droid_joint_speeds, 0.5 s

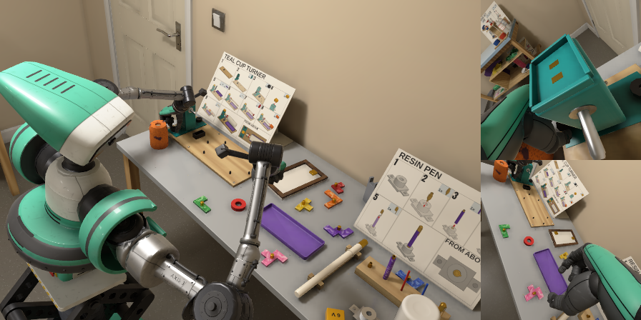R joints 110 89 -64 119 110 -85 1, 395 -299 308, 0 -1 -100, 82 58 0, 23, tips 15 21 124, 15 73 125, 6 43 74, -10 41 66, -21 39 60. L joints 103 34 -116 52 75 -90 115, 625 412 34, -2 -2 -100, 11 -99 2, 12, tips 14 -26 124, 17 -62 125, 6 -44 69, -10 -42 62, -21 -40 56. Torso joints 224. Base. Camera -265 -871 1068, 57 56 -61, 73 -68 6

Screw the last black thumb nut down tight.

[0.00, 0.00, 0.00, 0.00, 0.00, 0.00, 0.00, 0.76, 0.000, 0.000, 0.000, 0.000, 0.000, 0.000, 0.000, 0.000, 0.000, 0.000, 0.000, 0.000, 0.000, 0.000, 0.000, 0.00, 0.00, 0.00, 0.00, 0.00, 0.00, 0.00, 1.00, -0.005, -0.012, 0.002, 0.005, 0.005, 0.000, 0.000, 0.000, 0.000, 0.000, 0.000, 0.000, 0.000, 0.000, 0.000, 0.000, 0.000, 0.000, 0.000]
